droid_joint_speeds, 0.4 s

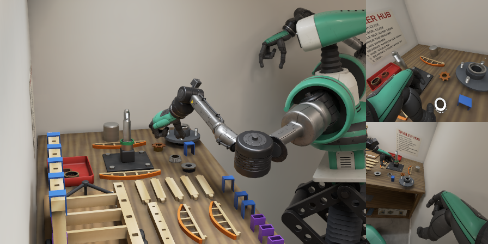R joints 82 110 -29 134 125 -75 26, 328 -262 1127, -6 25 -97, 97 25 1, 36, tips 15 11 125, 15 82 126, 7 44 74, -10 40 66, -22 39 59. L joints 65 70 -47 117 70 -64 55, 538 211 949, 2 -38 -93, -100 -5 0, 34, tips 15 -13 109, 15 -80 110, 6 -44 74, -9 -40 66, -21 -39 60. Torso joints 193. Base. Camera -154 1719 1541, 37 -88 -31, -92 -40 2

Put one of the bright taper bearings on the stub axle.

[0.00, 0.00, 0.00, 0.00, 0.00, 0.00, 0.00, 0.62, 0.000, 0.000, 0.000, 0.000, 0.000, 0.000, 0.000, 0.000, 0.000, 0.000, 0.000, 0.000, 0.000, 0.000, 0.000, -0.23, 0.06, -0.10, 0.18, -0.33, 0.19, 0.27, 0.65, 0.000, 0.000, 0.000, 0.000, 0.000, 0.000, 0.000, 0.000, 0.000, 0.000, 0.000, 0.000, 0.000, 0.000, 0.000, 0.000, 0.000, 0.000, 0.000]
